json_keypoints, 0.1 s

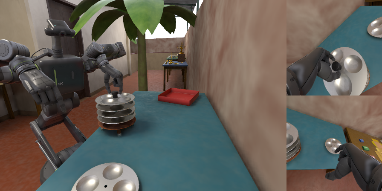R 588 -291 220, 0 21 -98, 100 0 0, 56, tips 15 -2 124, 15 95 125, 6 44 74, -10 40 66, -22 39 59. L 591 -7 204, 0 0 -100, -95 -32 0, 27, tips 15 -18 124, 15 -76 126, 7 -43 72, -10 -41 64, -21 -39 57. Base. Camera 1149 -514 407, -57 76 -30, 81 59 -3
{"right": {"points": [587.7, -315.3, 337.4, 549.6, -290.6, 220.0, 625.8, -290.5, 220.0], "thumb": [15.0, -1.9, 124.2], "index": [15.4, 95.0, 125.1], "middle": [6.0, 43.5, 74.1], "ring": [-9.8, 40.0, 66.1], "little": [-21.6, 39.1, 59.4]}, "left": {"points": [590.4, -7.3, 323.7, 568.6, -14.2, 203.5, 613.0, 0.6, 203.8], "thumb": [14.6, -17.9, 124.1], "index": [14.9, -76.2, 125.6], "middle": [6.7, -43.1, 72.2], "ring": [-9.8, -40.5, 63.6], "little": [-21.4, -39.2, 56.6]}, "base": [0.0, 0.0, 0.000]}

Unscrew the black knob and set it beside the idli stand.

{"right": {"points": [588.3, -315.7, 336.5, 550.2, -291.0, 219.1, 626.2, -290.9, 219.1], "thumb": [15.0, -1.8, 124.2], "index": [15.5, 94.3, 125.3], "middle": [6.0, 43.5, 74.2], "ring": [-9.9, 40.1, 66.1], "little": [-21.4, 39.2, 59.4]}, "left": {"points": [591.5, -7.0, 322.8, 567.8, -3.4, 202.9, 614.4, -11.5, 202.8], "thumb": [14.8, -17.6, 124.1], "index": [15.4, -75.5, 125.5], "middle": [6.7, -43.8, 73.6], "ring": [-9.8, -40.5, 65.5], "little": [-21.4, -39.2, 59.0]}, "base": [-0.2, 0.1, 0.000]}
